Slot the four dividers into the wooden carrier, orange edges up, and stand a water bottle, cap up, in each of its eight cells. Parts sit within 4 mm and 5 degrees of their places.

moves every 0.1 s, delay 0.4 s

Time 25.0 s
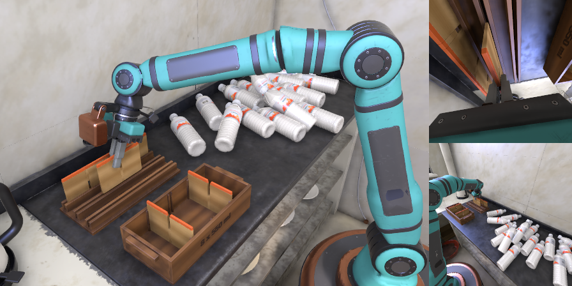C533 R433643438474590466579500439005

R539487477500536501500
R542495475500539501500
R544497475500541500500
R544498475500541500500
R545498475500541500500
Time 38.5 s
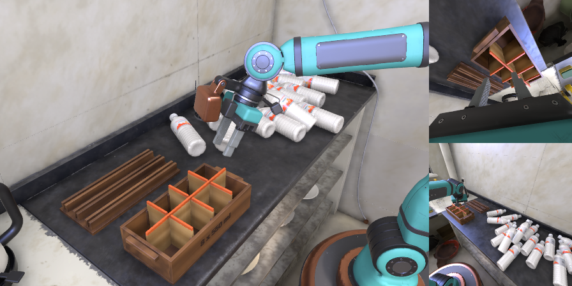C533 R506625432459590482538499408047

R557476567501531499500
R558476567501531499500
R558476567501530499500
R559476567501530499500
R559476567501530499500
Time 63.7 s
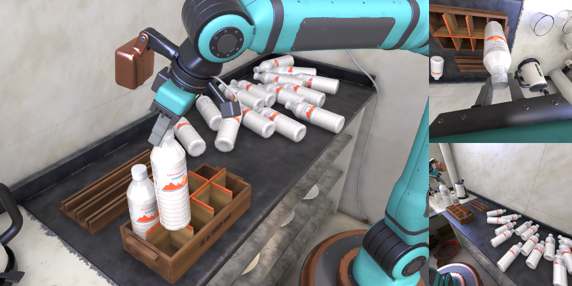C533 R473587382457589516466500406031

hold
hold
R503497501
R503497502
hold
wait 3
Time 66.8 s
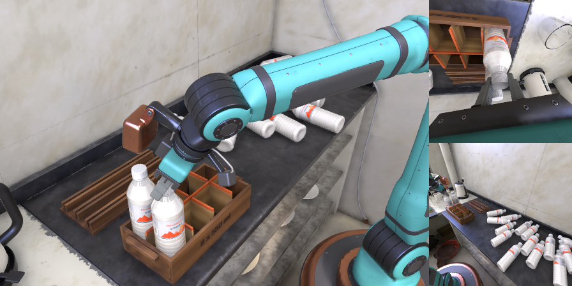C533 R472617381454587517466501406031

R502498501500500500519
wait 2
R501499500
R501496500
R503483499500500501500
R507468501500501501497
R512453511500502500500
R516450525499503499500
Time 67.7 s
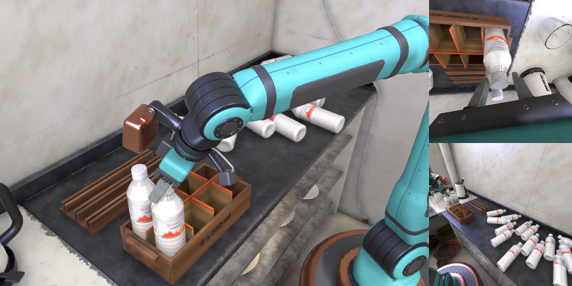C533 R473617381454587517466501406050

R519467546499505497500
R521489564498506496500
R521508576498508495500
R522517582498508495500
R522520584498509495500
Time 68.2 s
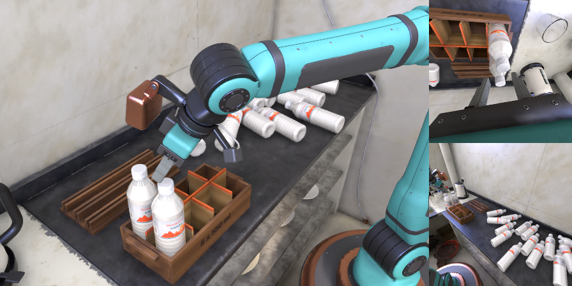C533 R476604384454587518464501407047

R522521584498509495500
R522521585498509495500
R522521585498509496500
R522521585498509496500
R522522585498509496500
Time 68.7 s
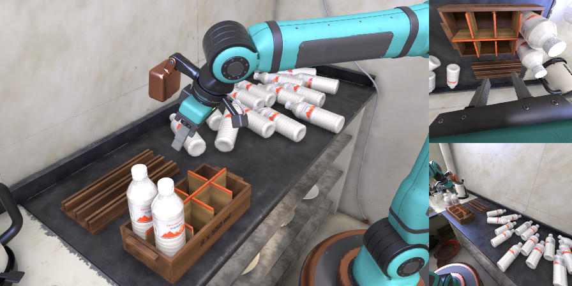C533 R483607412461590519456500410047

R521522584498509495500
R521522584498509495500
R521522584498509495500
R521522584497509496500
R521522585497509496500
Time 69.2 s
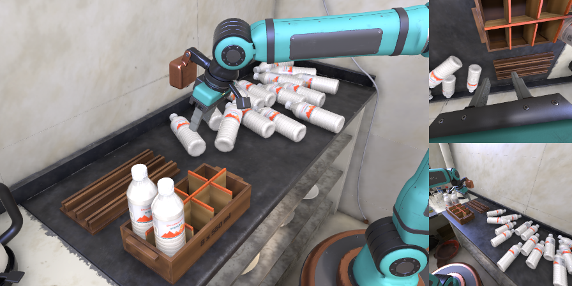C533 R491615443469593520446499416047

R522522585497509496500
R522522585497509495500
R521522584497509495500
R521522584497509496500
R521522584497509496500
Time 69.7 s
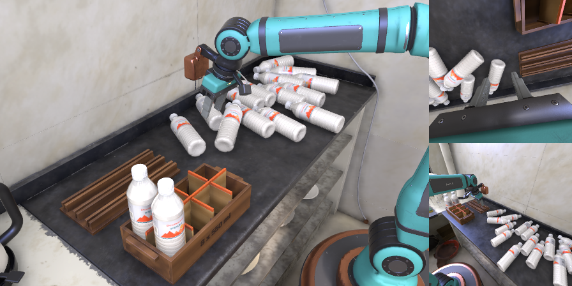C533 R498624474476595518437499423047

R521522584497509496500
R521522584497508496500
R521523584497508496500
R521524583497508496500
R520527581498507497500
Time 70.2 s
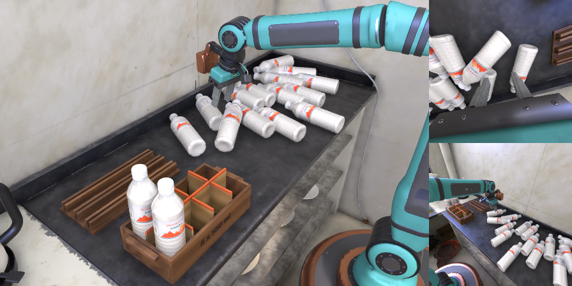C533 R506632505483597516428499430047

R519529577499505498500
R516528565
R513524551500502499500
R508516531
R504509516
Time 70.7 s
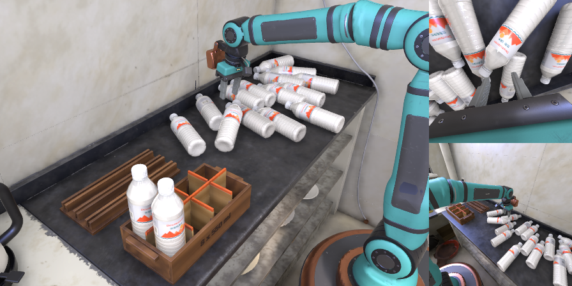C533 R513641536489599512422499438047

hold
hold
hold
hold
hold
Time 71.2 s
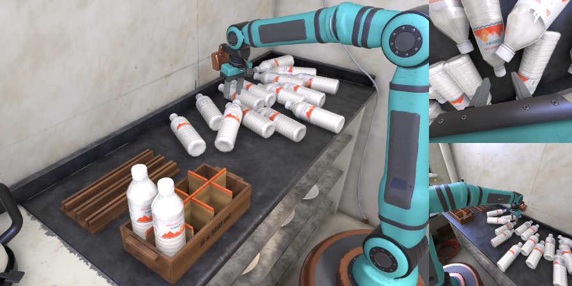C533 R517649552490599512420499440047

hold
R500498498
R499499497
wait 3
R501498499
hold
hold
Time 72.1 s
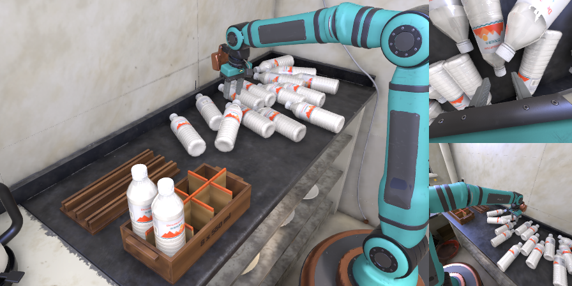C533 R517649552490599512420500440047

R501493496500506500491
R501488493500513500500
R502480489500523500500
R503474487500529500500
R503471485500534500500
R503470484500536499500
R504469483499537499500
R504470482499537499500
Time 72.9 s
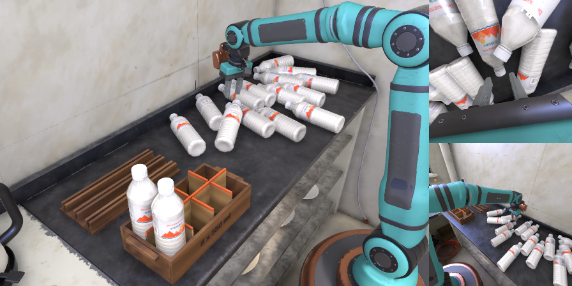C533 R517647551492599513415499448038

R504475479499536500500
R504483475500534500500
R504498474500526500500
R504509475
R503512482
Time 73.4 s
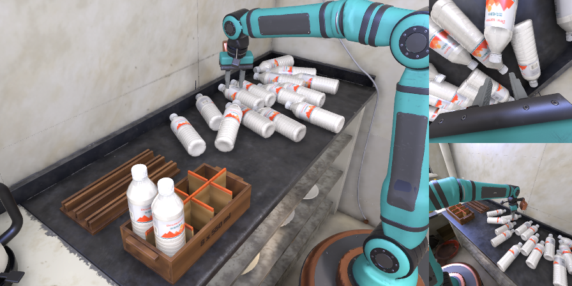C533 R518636545498599514400500491038

R502508489
R501503495500501500500
hold
hold
R501499499
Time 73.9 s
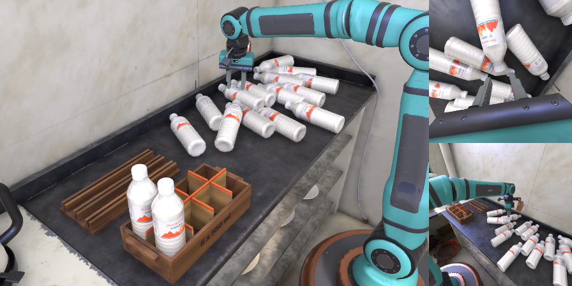C533 R519635537503599514403500522038

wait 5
R501512502
R501525504
R502537506
R502541507
R502538506500501500500
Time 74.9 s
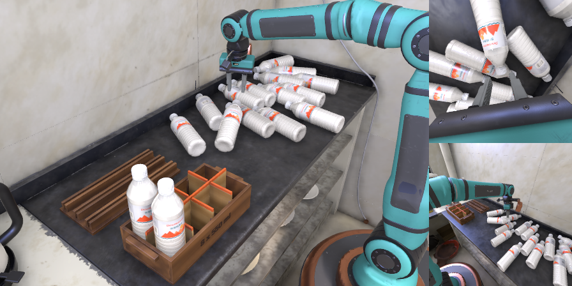C533 R520636536503599514403500523038

R502532505
R502522503
hold
R501504500
hold
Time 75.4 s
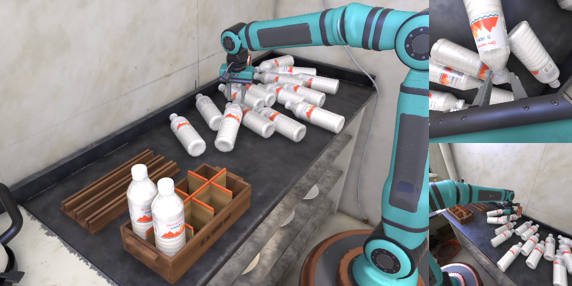C533 R520648538503599514403500523038

hold
R500499499500500500489
hold
hold
hold
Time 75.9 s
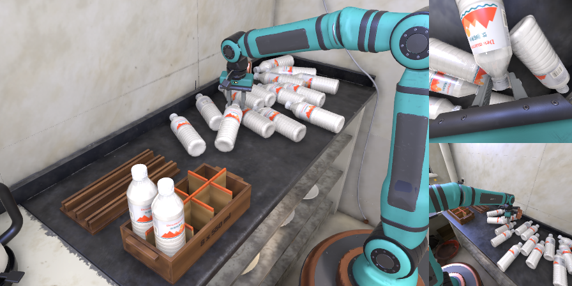C533 R520654539503599514403500524038

R499491496501500500500
R498477490503500500500
R496459481505500499500
R495445472508500499500
R493439463509500498500
R491438456509500498500
R489441450509500498500
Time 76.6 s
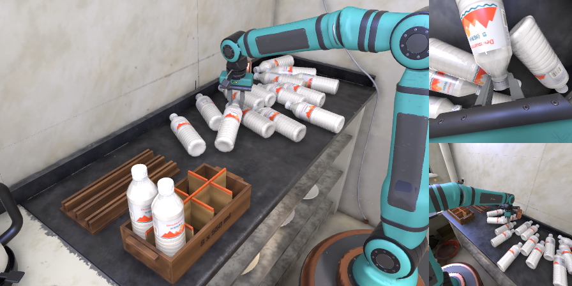C533 R520653539504599514403500524031

R488447445509500498500
R487454440509500498500
R486461435509500498500
R484469431509500498500
R484478429509500498500
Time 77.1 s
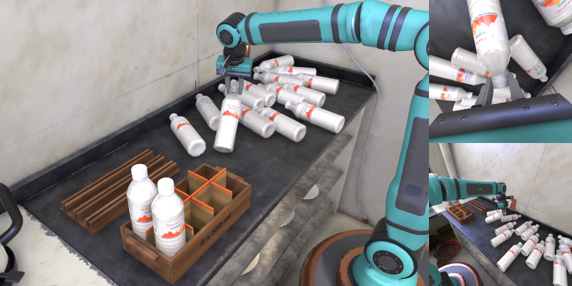C533 R517632526506597525403500524030

R485477433508500498490
R487468443507499498500
R487456450504497499500
R484447454502493500500
R481443453500490501500
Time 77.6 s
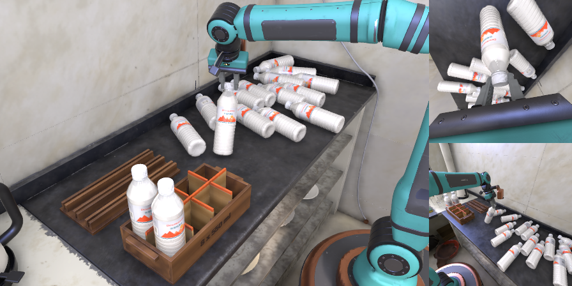C533 R511618502509592537403500524030

R478443450500487501500
R477447449500483501500
R476454449500479500500
R477463451500476500500
R479474456499475500500
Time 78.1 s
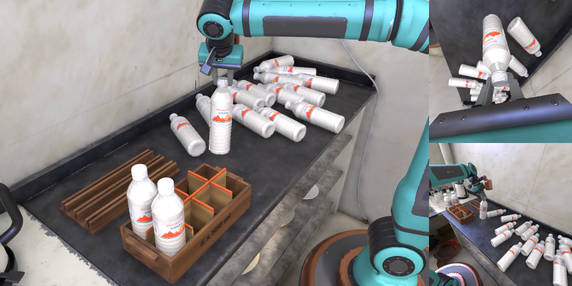C533 R506604483508590544402500519030

R481483460499474501500
R483490465499473501500
R484494467499473501500
R484497468500473500500
R484498468500473500500
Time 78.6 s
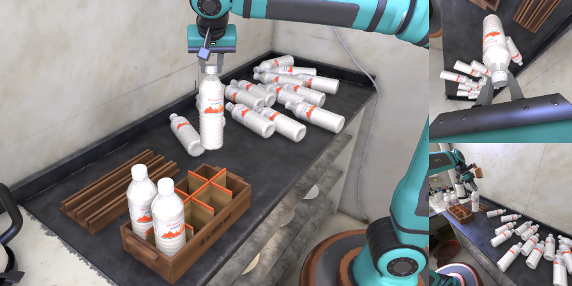C533 R497588464497589545400501493030

R484498468500473500500
R485498468499473500500
R485498468499473500500
R485498467500473500500
R484498465500473500500
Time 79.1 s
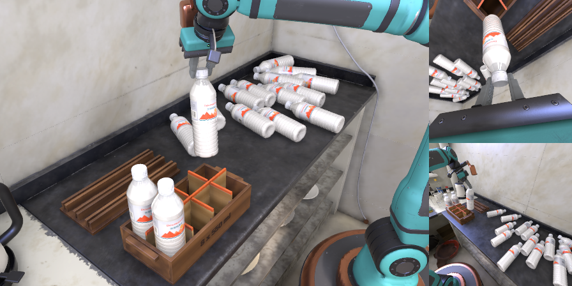C533 R490586452483590541408500461030

R483498460500473500500
R479498452499474500500
R475499443499477500500
R472500436499482500500
R472501436500487500500
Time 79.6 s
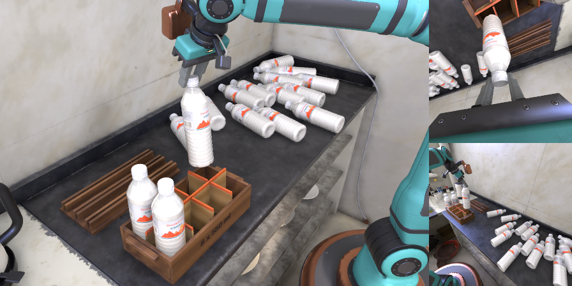C533 R484586440470589533427500432030

R476500442
R483500456
R490499473
hold
hold
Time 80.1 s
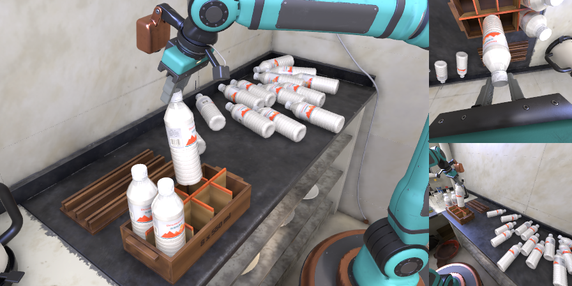C533 R474587420462590523448500415030

hold
hold
hold
hold
hold
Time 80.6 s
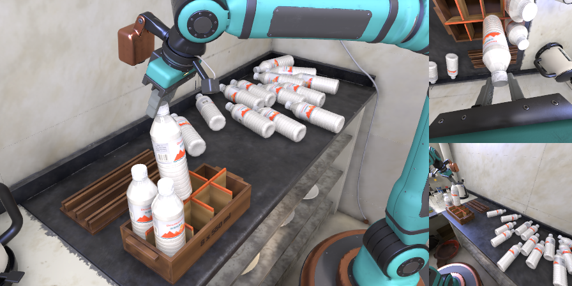C533 R470588408461590522451500413030

R502497502
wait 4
R501499498503500506500
R501503496506500511500
R502512495506500513500
R503521496505500510500
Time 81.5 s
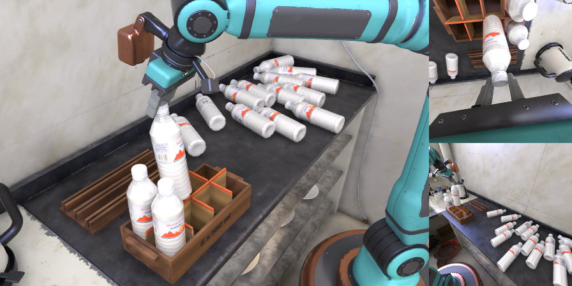C533 R470588409461590522451500413030

R502536497
R502547499
R501554500
R502554500
R503545500
